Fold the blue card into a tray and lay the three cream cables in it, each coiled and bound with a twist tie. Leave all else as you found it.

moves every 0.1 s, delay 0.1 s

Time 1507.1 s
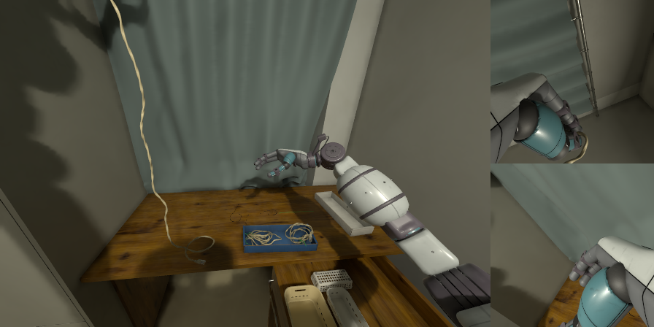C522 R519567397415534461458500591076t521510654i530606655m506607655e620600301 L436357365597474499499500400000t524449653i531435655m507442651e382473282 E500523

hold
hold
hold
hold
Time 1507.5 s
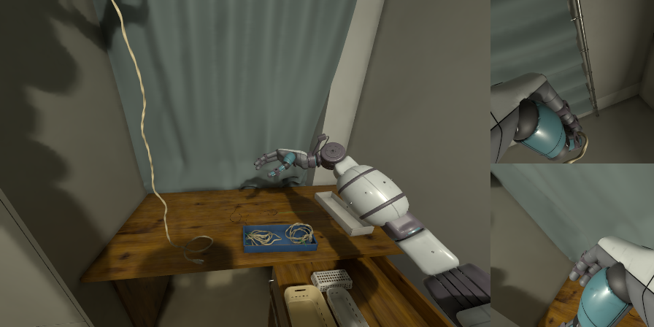C522 R519567397415534461458500591076t521510654i530606655m506607655e620600301 L436357365597474499499500400000t524449653i531435655m507442651e382473282 E500523

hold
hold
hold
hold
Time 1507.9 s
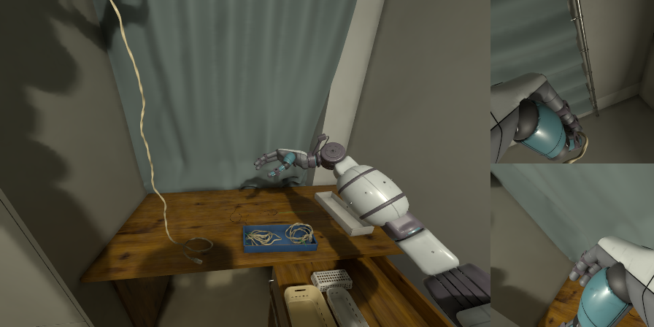C522 R519567397415534461458500591076t521510654i530606655m506607655e620600301 L436357365597474499499500400000t524449653i531435655m507442651e382473282 E500523

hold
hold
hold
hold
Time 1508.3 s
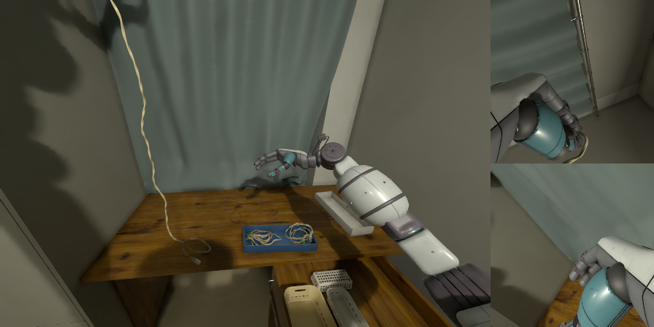C522 R519567397415534461458500591076t521510654i530606655m506607655e620600301 L436357365597474499499500400000t524449653i531435655m507442651e382473282 E500523

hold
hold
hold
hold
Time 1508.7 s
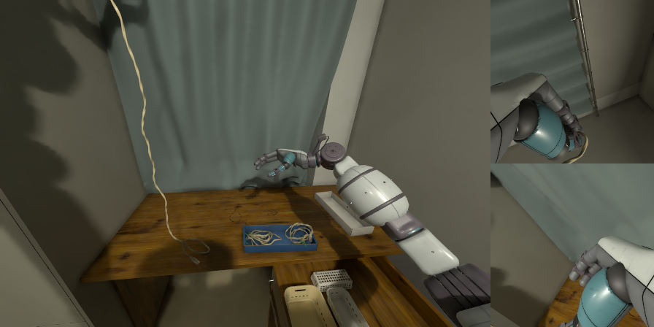C522 R519567397415534461458500591076t521510654i530606655m506607655e620600301 L436357365597474499499500400000t524449653i531435655m507442651e382473282 E500523

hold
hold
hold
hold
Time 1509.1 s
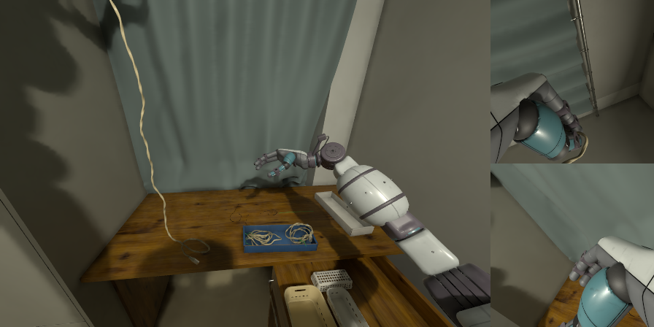C522 R519567397415534461458500591076t521510654i530606655m506607655e620600301 L436357365597474499499500400000t524449653i531435655m507442651e382473282 E500523

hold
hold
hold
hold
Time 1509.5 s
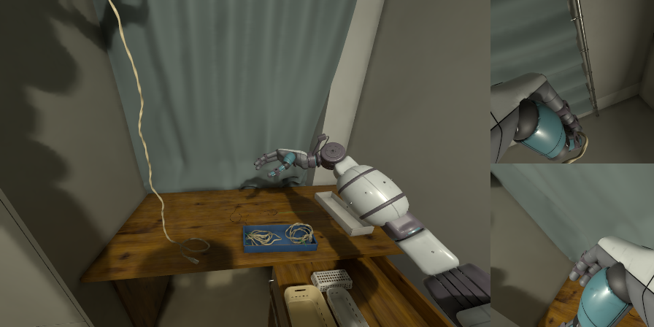C522 R519567397415534461458500591076t521510654i530606655m506607655e620600301 L436357365597474499499500400000t524449653i531435655m507442651e382473282 E500523

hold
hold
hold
E503492
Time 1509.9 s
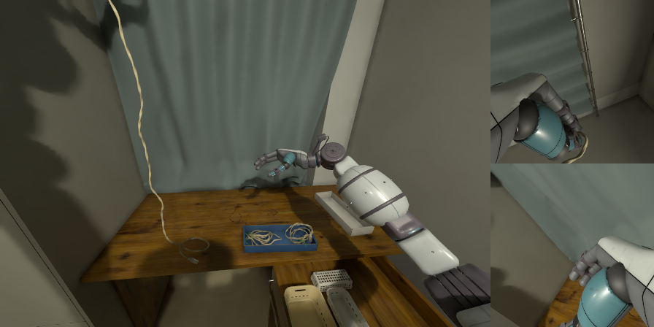C522 R519567397415534461458500591076t521510654i530606655m506607655e620600301 L436357365597474499499500400000t524449653i531435655m507442651e382473282 E500523

E512469
E525437
E538403
E548377
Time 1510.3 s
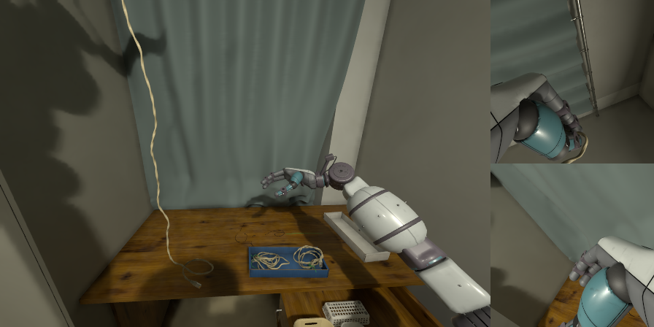C514 R529570395413534465463500593076t521510654i530606655m506607655e624604294 L444360368596474494494500400000t524449653i531435655m507442651e385476289 E503515

E553365
E551369
E543389
E530422
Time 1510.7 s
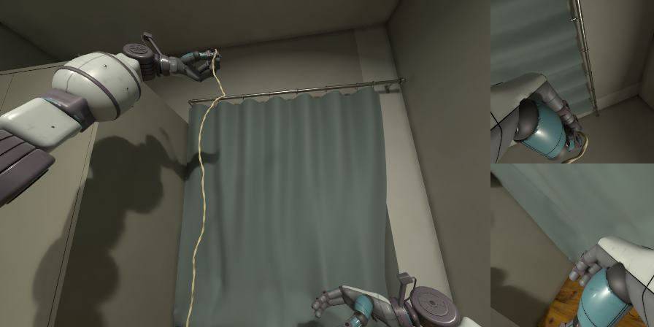C483 R564582389407534485484500599076t521510654i530606655m506607655e635615270 L475372380593474474473500404000t524449653i531435655m507442651e401488314 E515483

hold
hold
hold
hold
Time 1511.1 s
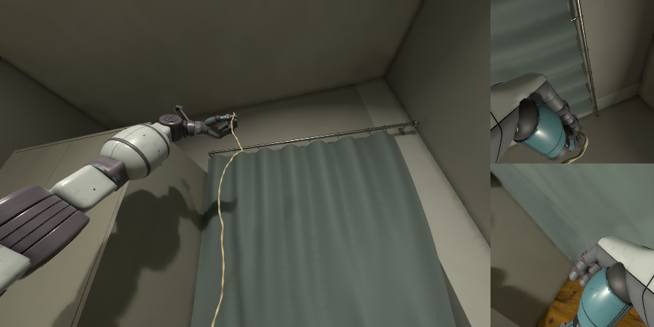C471 R576586386406534492491500600076t521510654i530606655m506607655e638619262 L487375384591474467466500406000t524449653i531435655m507442651e408491325 E520472

hold
hold
hold
E497508
E489530
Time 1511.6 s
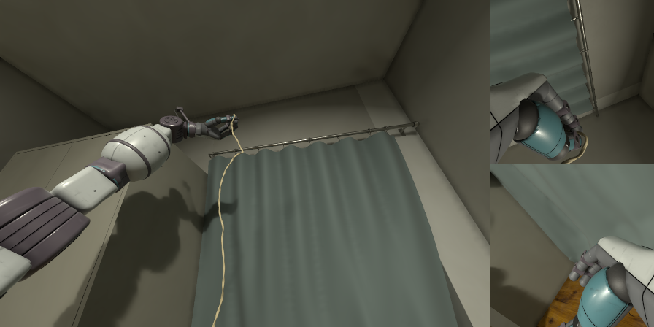C471 R576586386406534492491500600076t521510654i530606655m506607655e638619262 L487375384591474467465500406000t524449653i531435655m507442651e408491325 E520471

E476563
E462597
E452623
E447635
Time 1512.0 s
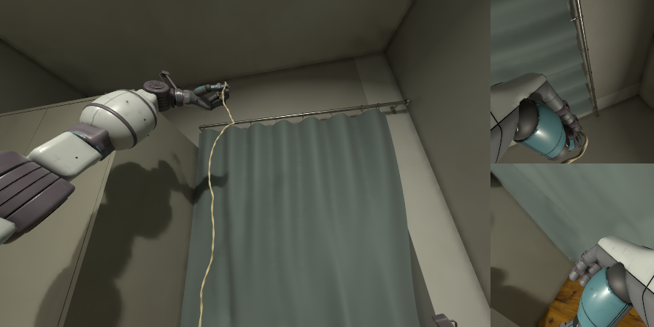C483 R564582388407534485484500599076t521510654i530606655m506607655e635615269 L475372380593474474473500404000t524449653i531435655m507442651e401488315 E516483

E449631
E457611
E470578
hold
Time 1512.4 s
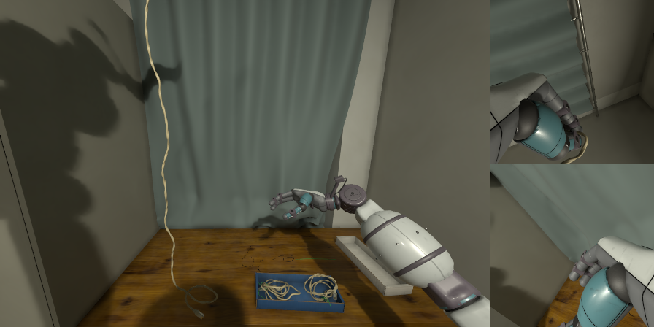C514 R529570395413534466463500593076t521510654i530606655m506607655e624604294 L445360368596474494493500400000t524449653i531435655m507442651e386476289 E503514

hold
hold
hold
hold
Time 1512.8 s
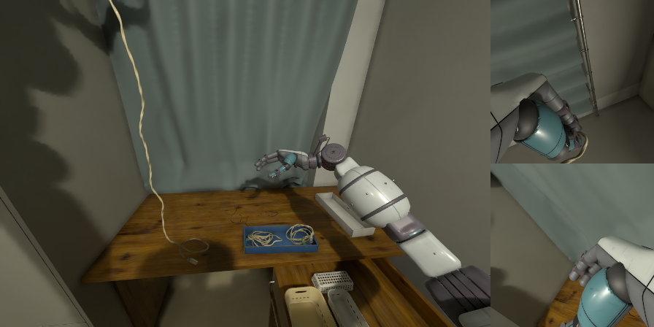C522 R520567397415534461458500591076t521510654i530606655m506607655e620600301 L437357365597474499499500400000t524449653i531435655m507442651e382473283 E500523

hold
hold
hold
B499500500
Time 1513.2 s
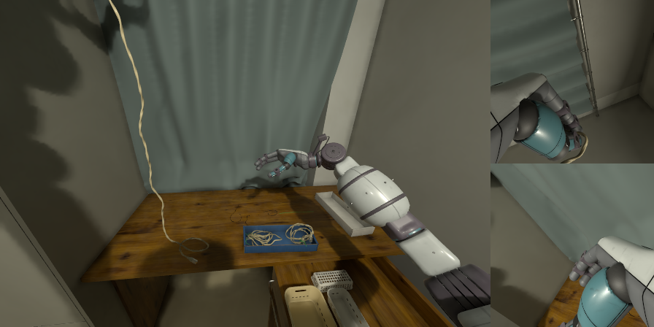C522 R520567397415534461458500591076t521510654i530606655m506607655e620600301 L437357365597474499499500400000t524449653i531435655m507442651e382473282 E500523

B497501500
B495501501
B494502501
B493502501
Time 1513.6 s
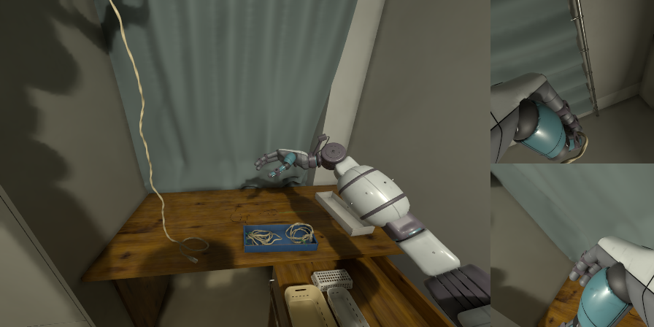C522 R520567397415534461458500591076t521510654i530606655m506607655e620600301 L437357365597474499499500400000t524449653i531435655m507442651e382473282 E500523

B492502501
Lt501476490i497520491m500501499 B491502501
Lt500483494i498516494m499499501 B490502501
Lt500489496i500512495m499497501 B490503501
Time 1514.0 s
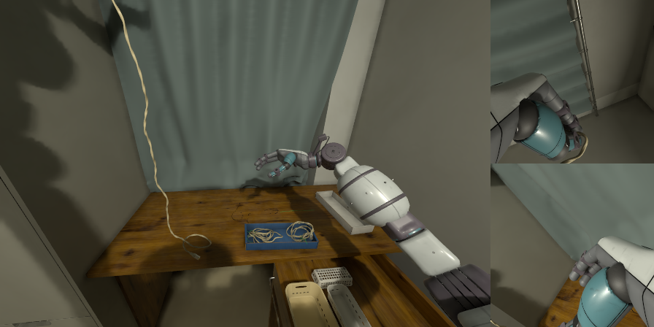C522 R520567397415534461458500591076t521510654i530606655m506607655e620600301 L437357365597474499499500400000t522449652i529435655m507442651e382473282 E500523

Li504513496 B490503501
Lm500499501 B490503501
B490502502
B490502502
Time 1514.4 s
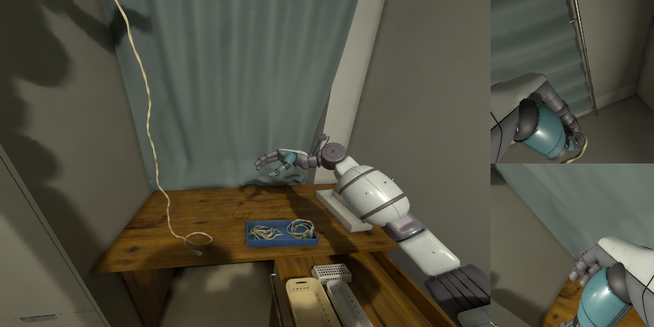C522 R520567397415534461458500591076t521510654i530606655m506607655e620600301 L437357365597474499499500400000t522450653i530434656m506440652e382473282 E500523

B491502501
L501500500 B492502500
B494502501
B495501501
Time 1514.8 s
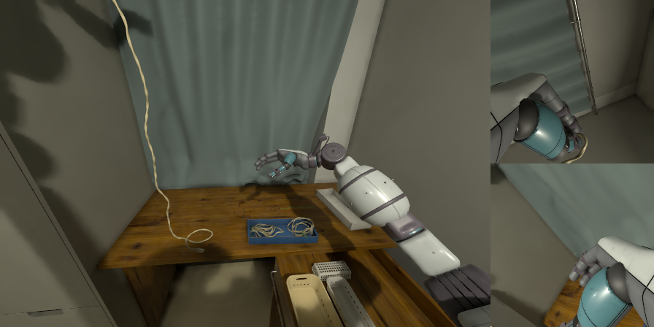C522 R520567397415534461458500591076t521510654i530606655m506607655e620600301 L437357365597474499499500400000t522451653i530435656m506440653e382473283 E500523

B497501501
B498500500
hold
B499500500
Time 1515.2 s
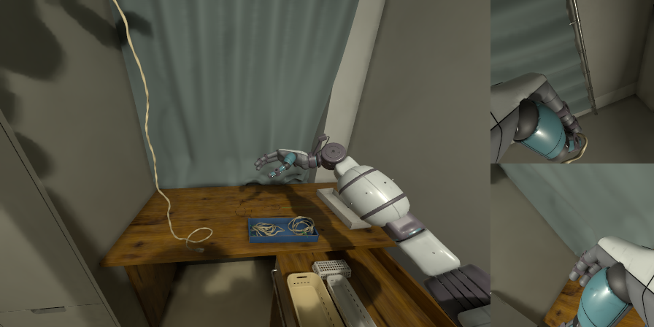C522 R520567397415534461458500591076t521510654i530606655m506607655e620600301 L437357365597474499499500400000t522451653i530435656m506440653e382473283 E500523

B497501500
B495501501
B494502501
B493502501
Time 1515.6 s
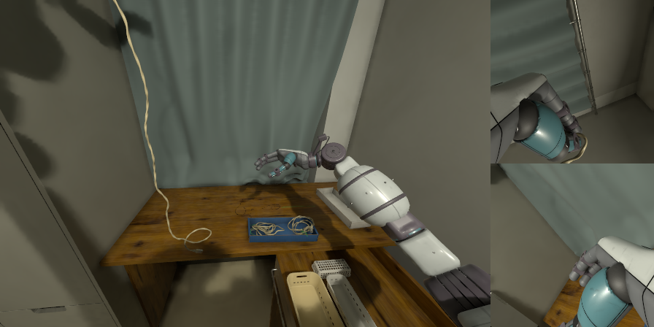C522 R520567397415534461458500591076t521510654i530606655m506607655e620600300 L437357365597474499499500400000t522451653i530435656m506440653e382473282 E500523

B492502501
B491502501
B490503501
B490503501
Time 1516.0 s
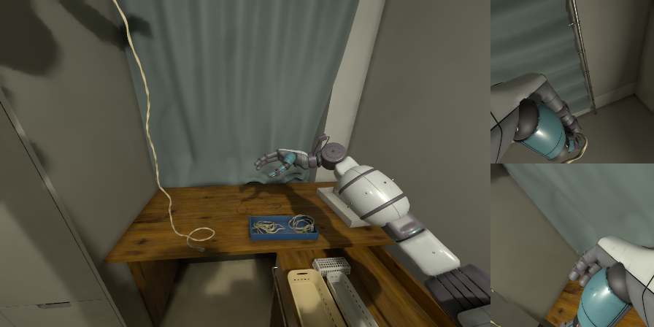C522 R520567397415534461458500591076t521510654i530606655m506607655e620600301 L437357365597474499499500400000t522451653i530435656m506440653e382473282 E500523

B490502501
B490502501
B490503501
B490503502
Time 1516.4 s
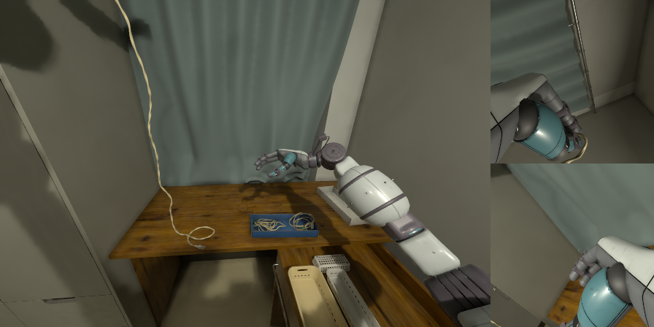C522 R520567397415534461458500591076t521510654i530606655m506607655e620600301 L436357365597474499499500400000t522451653i530435656m506440653e382473283 E500523

B491502502
B492502501
B494501500
B495501500
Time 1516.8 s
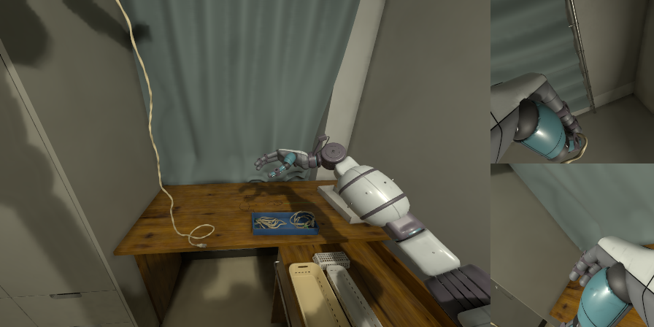C522 R520567397415534461458500591076t521510654i530606655m506607655e620600301 L436357365597474499499500400000t522451653i530435656m506440653e382473283 E500523

B497501501
B498501501
hold
B499500500
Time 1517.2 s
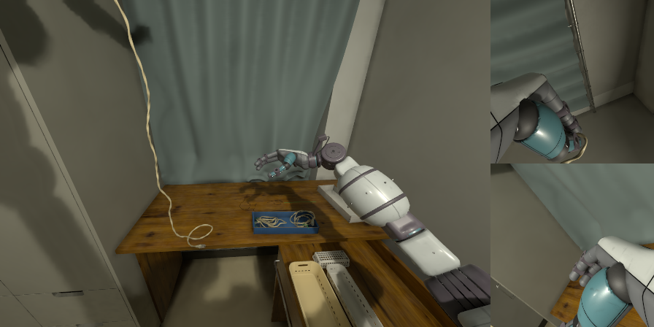C522 R520567397415534461458500591076t521510654i530606655m506607655e620600301 L437357365597474499499500400000t522451653i530435656m506440653e382473283 E500523

B497501500
B495501500
B494501500
B493502501
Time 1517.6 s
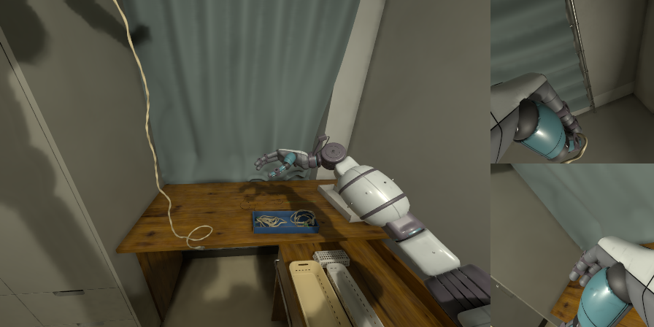C522 R520567397415534461458500591076t521510654i530606655m506607655e620600301 L437357365597474499499500400000t522451653i530435656m506440653e382473282 E500523

B492502501
B491502501
B490502501
B489503502
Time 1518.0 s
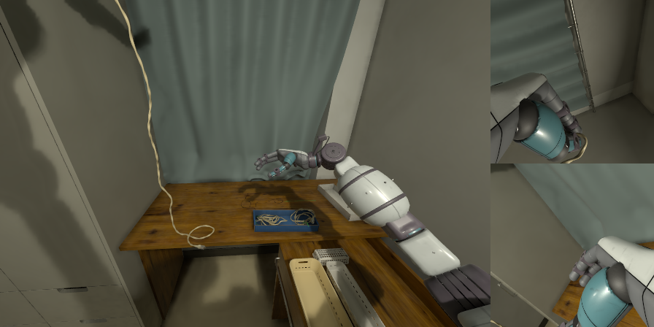C522 R520567397415534461458500591076t521510654i530606655m506607655e620600301 L436357365597474499499500400000t522451653i530435656m506440653e382473282 E500523

B489503502
B490503501
B491502501
B491502501
